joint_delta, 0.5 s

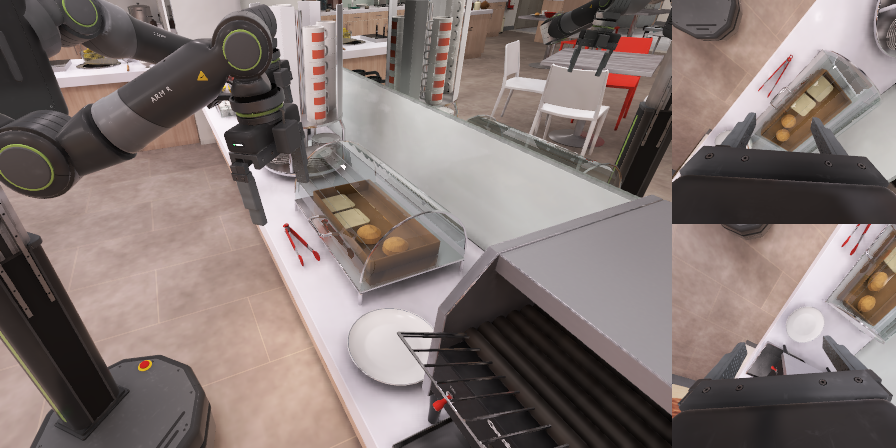R joints 68 -17 54 3 -111 36, 639 74 1179, 10 8 -99, 10 99 9, 110. L joints 15 65 117 65 -112 20, 427 457 1161, 10 12 -99, 11 99 13, 79. Torso joints 890. Camera 895 -358 1454, -30 78 -55, 93 36 -1

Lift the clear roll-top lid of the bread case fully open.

R406572688496501497500 L417443586278576364485
